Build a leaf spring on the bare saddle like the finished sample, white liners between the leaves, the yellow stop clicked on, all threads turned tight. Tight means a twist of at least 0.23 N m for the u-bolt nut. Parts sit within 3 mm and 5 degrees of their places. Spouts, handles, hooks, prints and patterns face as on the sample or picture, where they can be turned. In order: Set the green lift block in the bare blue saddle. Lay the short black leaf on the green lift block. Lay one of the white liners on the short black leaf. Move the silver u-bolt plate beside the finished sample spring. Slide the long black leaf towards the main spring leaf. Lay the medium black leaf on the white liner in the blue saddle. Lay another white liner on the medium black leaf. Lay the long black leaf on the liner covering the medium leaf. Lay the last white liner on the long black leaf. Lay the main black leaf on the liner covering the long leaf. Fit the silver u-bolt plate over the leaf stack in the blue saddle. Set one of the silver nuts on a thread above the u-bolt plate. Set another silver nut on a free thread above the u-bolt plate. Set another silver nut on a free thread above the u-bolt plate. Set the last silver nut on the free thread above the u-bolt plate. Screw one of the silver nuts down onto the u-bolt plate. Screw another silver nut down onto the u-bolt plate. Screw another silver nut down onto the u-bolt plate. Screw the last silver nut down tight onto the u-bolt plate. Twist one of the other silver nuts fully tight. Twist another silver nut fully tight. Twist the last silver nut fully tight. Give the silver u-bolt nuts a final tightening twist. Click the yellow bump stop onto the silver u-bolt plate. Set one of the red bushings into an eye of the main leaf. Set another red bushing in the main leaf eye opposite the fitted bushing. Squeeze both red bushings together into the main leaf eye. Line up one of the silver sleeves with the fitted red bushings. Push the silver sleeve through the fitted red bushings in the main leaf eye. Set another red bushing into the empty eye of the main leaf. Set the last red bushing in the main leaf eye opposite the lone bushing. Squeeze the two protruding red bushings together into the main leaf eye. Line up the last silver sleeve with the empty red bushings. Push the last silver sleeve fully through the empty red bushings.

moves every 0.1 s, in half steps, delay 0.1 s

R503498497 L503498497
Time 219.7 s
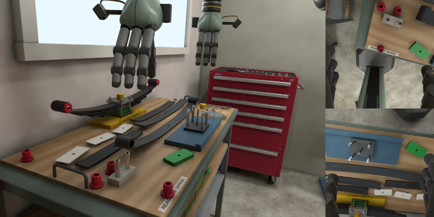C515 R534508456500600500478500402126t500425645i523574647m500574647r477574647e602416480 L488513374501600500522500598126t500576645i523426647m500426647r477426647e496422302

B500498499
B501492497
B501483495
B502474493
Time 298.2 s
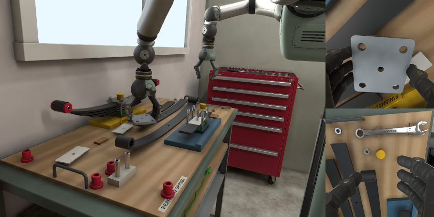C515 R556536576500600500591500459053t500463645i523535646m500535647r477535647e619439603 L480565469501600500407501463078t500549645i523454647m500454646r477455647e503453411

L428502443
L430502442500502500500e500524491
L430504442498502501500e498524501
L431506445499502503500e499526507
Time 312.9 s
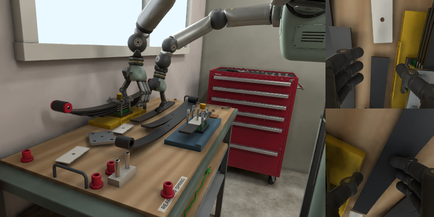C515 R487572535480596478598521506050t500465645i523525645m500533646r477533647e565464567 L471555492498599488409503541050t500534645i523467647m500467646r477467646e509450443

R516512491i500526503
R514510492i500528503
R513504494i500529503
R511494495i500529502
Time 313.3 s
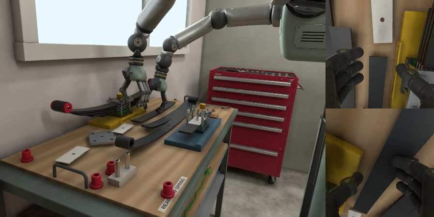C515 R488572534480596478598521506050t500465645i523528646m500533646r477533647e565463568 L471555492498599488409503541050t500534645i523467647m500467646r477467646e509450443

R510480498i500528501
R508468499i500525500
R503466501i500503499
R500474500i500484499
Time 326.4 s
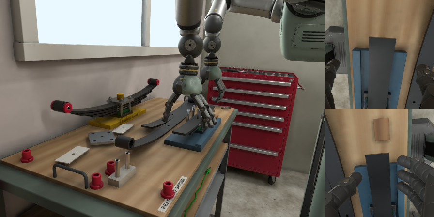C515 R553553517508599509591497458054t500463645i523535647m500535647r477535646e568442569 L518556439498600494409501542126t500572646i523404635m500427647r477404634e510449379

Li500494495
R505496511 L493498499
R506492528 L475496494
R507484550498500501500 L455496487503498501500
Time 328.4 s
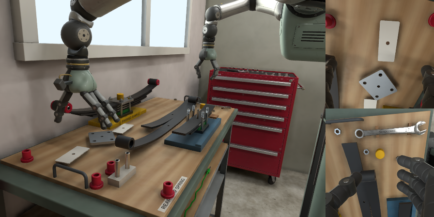C515 R557535576501600500591499458054t500463645i523535647m500535647r477535646e619435602 L438555416501600500404501528126t500573645i523398629m500428647r477398629e504456397

L491552495t500489500m500510500e492560536
L503534497t500491500m500510500e498540521
L504512498t500492500m500510500e499514512
Lt500494500m500511500e498504510
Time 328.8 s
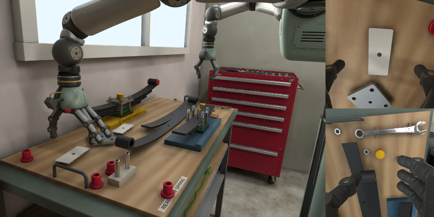C515 R557535575501600500591499458054t500463645i523535647m500535647r477535646e619435602 L435565415500600500404500527103t500562645i523398629m500441647r477398629e504464401

R503500501 Lt500494500m500511500
Lt500494500m500511500
Lt500493499m500511499
Lt500492499m500511499
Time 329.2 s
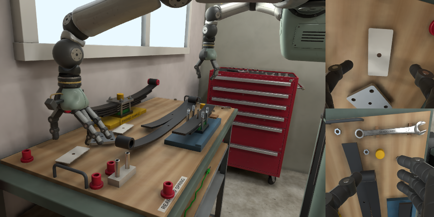C515 R557536576501600500591499458054t500463645i523535647m500535647r477535646e619435602 L435565415500600500404500527084t500555646i523398629m500454647r477398629e504464401

Lt500491499m500505500
Lt500491500m500504501
Lt500491500
Lt500491500m500502500
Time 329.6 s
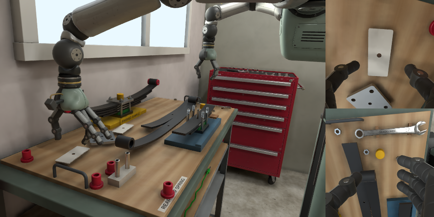C515 R557536576501600500591499458054t500463645i523535647m500535647r477535646e619435602 L435565415500600500404500527067t500546645i523398629m500462647r477398629e504464401

Lt500497500i500501501m500510499r500501501
Li500499500m500501500r500499500
L504502500t500498500m500499500
L504508500t500497500
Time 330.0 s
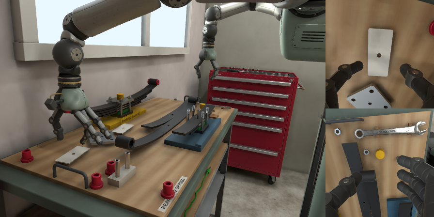C515 R557536576501600500591499458054t500463645i523535647m500535647r477535646e619435602 L435565415500600500404500527057t500541645i523398629m500466647r477397629e504464401

L504516500
L505522498
L505526498500498500500
L504528500
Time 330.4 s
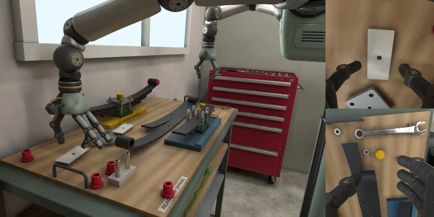C515 R557536576501600500591499458054t500463645i523535647m500535647r477535646e619435602 L435569415500600500404500527057t500539645i523397629m500464647r477397629e504468403

L504526500
L504522500
L504516498
L504510498
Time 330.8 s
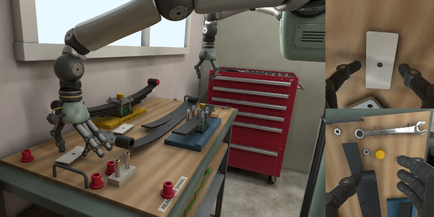C515 R557536576501600500591499458054t500463645i523535647m500535647r477535646e619435602 L435575415500600500404500526057t500538645i523397629m500464647r477397629e504472406

hold
L504500500
Lm500501500
Lt500496500m500504500
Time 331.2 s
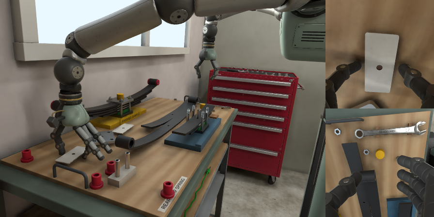C515 R557535576500600500591500458054t500463645i523535647m500535647r477535646e619435602 L435576415500600500404500526057t500538645i523397629m500464646r477397629e504473407

Lt500495500m500505500
hold
Lt500495500m500505500
Lt500495500m500505500
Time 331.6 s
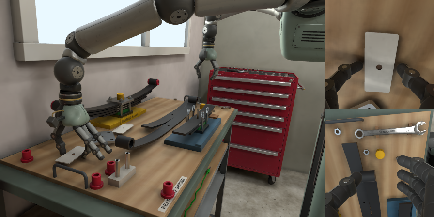C515 R557536576500600500591499458054t500463645i523535647m500535647r477535646e619435602 L435576415500600500404500526051t500535645i523397629m500467646r477397629e504473406

Lt500495500m500505500
Lt500495500m500505500
Lt500495500m500505500
Lt500494500m500505500
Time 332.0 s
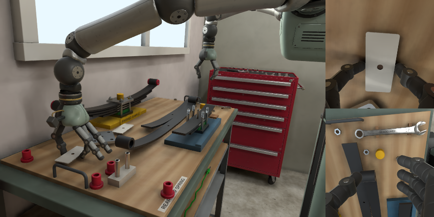C515 R557536576500600500591499458054t500463645i523535647m500535647r477535646e619435602 L435576415500600500404500526042t500531645i523397629m500471647r477397629e504473406

Lt500498499m500502499
Lt500495498i500504503m500508498r500503503
Li500506505m500509498r500506505
Lt500494499i500506505r500506505
Li500506505r500506505
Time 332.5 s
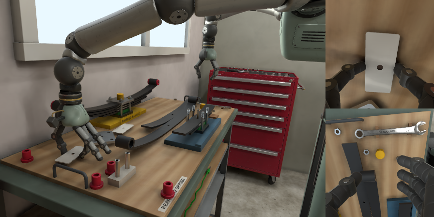C515 R557536576501600500591499458054t500463645i523535647m500535647r477535646e619435602 L435576415500600500404500526041t500530645i523402633m500472646r477402633e504473406

Li500506505r500506505
Li500507505r500506505
hold
L506486499
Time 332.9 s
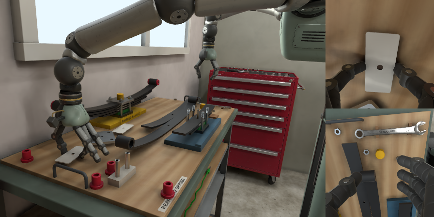C515 R557536576500600500591499458054t500463645i523535647m500535647r477535646e619435602 L435576415500600500404500526041t500530645i523410639m500472646r477408638e504473406

L506468499i500504502
L506444499
L509424500i500504502
L521424508i500505502
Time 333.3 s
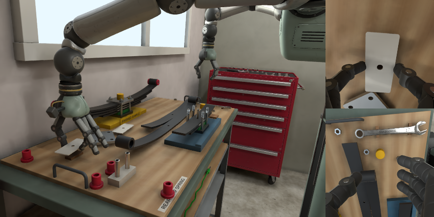C515 R557536576501600500591499458054t500463645i523535647m500535647r477535646e619435602 L436566415500600500404500526041t500530645i523414641m500472646r477409638e504464400

L538438520500502500500
L559458533
L573476544501504497500
L579486550
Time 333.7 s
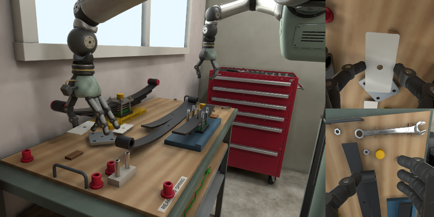C515 R557535576501600500591499458054t500463645i523535647m500535647r477535646e619435602 L447556422500600500404500528041t500530645i523418643m500472646r477409639e507456387

L582488551500504500500
L584490550500504500500
L585490552
L582488551502504499500e503494497
